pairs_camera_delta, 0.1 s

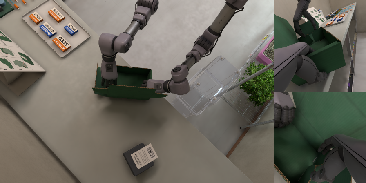R -137 -73 1081, -21 25 94, 18 96 -22, 60, tips 15 9 124, 24 84 125, 5 84 125, -14 83 121, -36 84 109. L 62 -37 1171, -29 7 95, 95 8 29, 19, tips 15 -30 125, 22 -64 125, 5 -63 126, -12 -64 121, -33 -72 110. Base. Camera 1961, 13 -30 -95

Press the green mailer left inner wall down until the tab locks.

R: position x=+1 y=-3 z=+8 rotation rx=+0.4 ry=+0.4 rz=-0.2 grip=-1 thumb thumb_x=+1 thumb_y=+1 thumb_z=+1 index index_x=+0 index_y=+0 index_z=+0 middle middle_x=+0 middle_y=+0 middle_z=+0 ring ring_x=+0 ring_y=+2 ring_z=+0 little little_x=+0 little_y=+0 little_z=+0 | L: position x=+2 y=-5 z=+24 rotation rx=+3.4 ry=+1.2 rz=+0.3 grip=-1 thumb thumb_x=+0 thumb_y=+0 thumb_z=+0 index index_x=+0 index_y=+0 index_z=+0 middle middle_x=+0 middle_y=+1 middle_z=+0 ring ring_x=+0 ring_y=+1 ring_z=+0 little little_x=+0 little_y=+2 little_z=+0 | base forward=+0 left=+0 turn_left=+0.0
